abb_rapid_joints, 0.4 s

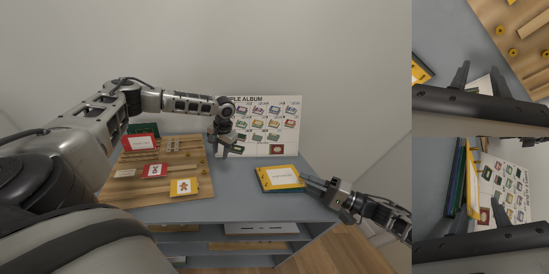R joints 67 12 -121 23 26 71 138, 586 -41 56, 12 98 -18, -14 19 97, 40. L joints 90 51 -101 93 89 -79 38, 475 263 100, 0 0 -100, 8 100 0, 40. Torso joints 468. Base. Camera 108 54 505, 63 49 -60, 62 -79 0
T_ROB_R: MoveAbsJ [67.3,11.9,-121.1,23.0,26.1,70.5,137.7], vmax, fine, tool0;
T_ROB_R: g_MoveTo 40.4;
T_ROB_L: MoveAbsJ [89.8,50.5,-101.4,93.0,89.3,-78.6,38.2], vmax, fine, tool0;
T_ROB_L: g_MoveTo 39.8;
Set_torso [467.5];
Set_base [0.0,0.0,0.0];

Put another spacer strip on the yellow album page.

T_ROB_R: MoveAbsJ [64.1,8.4,-121.7,9.3,26.1,79.2,140.9], vmax, fine, tool0;
T_ROB_L: MoveAbsJ [88.5,62.5,-100.7,88.3,89.3,-78.2,43.8], vmax, fine, tool0;
